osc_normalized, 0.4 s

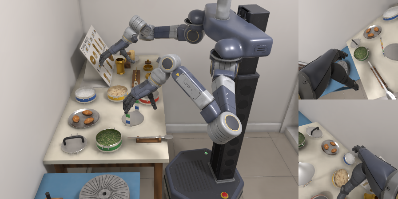R 517 -109 252, 0 0 -100, 100 0 0, 96, tips 14 -36 107, 21 129 107, 4 130 109, -13 130 105, -31 124 84. L 441 259 236, 0 0 -100, -100 9 0, 96, tips 15 12 123, 21 -106 124, 4 -106 125, -13 -107 122, -28 -104 102. Base. Camera 531 1156 883, -12 -82 -56, -99 14 -1

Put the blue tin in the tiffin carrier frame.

[0.191, -0.097, -0.124, 0.000, -0.008, 0.112, -1.00, 0.001, 0.027, 0.032, 0.000, -0.033, 0.032, 0.000, -0.033, 0.032, 0.000, -0.023, 0.021, 0.009, -0.018, 0.027, 0.000, 0.000, 0.000, 0.000, 0.000, 0.000, -1.00, 0.000, 0.000, 0.000, 0.000, 0.000, 0.000, 0.000, 0.000, 0.000, 0.000, 0.000, 0.000, 0.000, 0.000, 0.000, 0.000, 0.000, 0.000]
